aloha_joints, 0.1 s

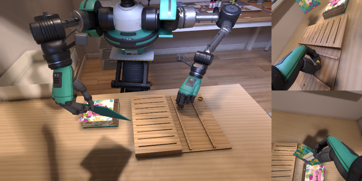R joints 112 17 -82 55 -90 84 -122, 657 -36 227, -32 37 -87, 90 -17 -41, 0, tips 15 41 124, 23 54 125, 5 53 125, -10 43 56, -22 41 51. L joints 85 100 -91 133 77 -37 4, 410 291 23, 1 0 -100, -85 53 -1, 11, tips 15 -34 124, 24 -59 125, 5 -61 125, -10 -42 56, -22 -42 51. Torso joints 173. Base. Camera 990 154 570, -76 -11 -64, -12 99 -3
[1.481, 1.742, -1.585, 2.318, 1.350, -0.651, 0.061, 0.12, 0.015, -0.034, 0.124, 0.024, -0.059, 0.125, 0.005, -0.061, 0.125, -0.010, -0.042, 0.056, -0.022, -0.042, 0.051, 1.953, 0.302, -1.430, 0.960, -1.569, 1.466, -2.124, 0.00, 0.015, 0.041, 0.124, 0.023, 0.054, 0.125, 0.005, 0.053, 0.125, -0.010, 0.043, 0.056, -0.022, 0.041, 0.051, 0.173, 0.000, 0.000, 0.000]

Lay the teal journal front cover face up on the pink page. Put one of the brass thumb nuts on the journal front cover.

[1.481, 1.742, -1.585, 2.319, 1.349, -0.652, 0.062, 0.00, 0.016, -0.047, 0.120, 0.023, -0.053, 0.123, 0.005, -0.054, 0.122, -0.011, -0.042, 0.056, -0.022, -0.042, 0.051, 1.916, 0.372, -1.402, 0.987, -1.507, 1.502, -2.037, 0.00, 0.017, 0.064, 0.114, 0.020, 0.041, 0.120, 0.005, 0.042, 0.119, -0.010, 0.043, 0.056, -0.021, 0.042, 0.052, 0.173, 0.000, 0.000, 0.000]
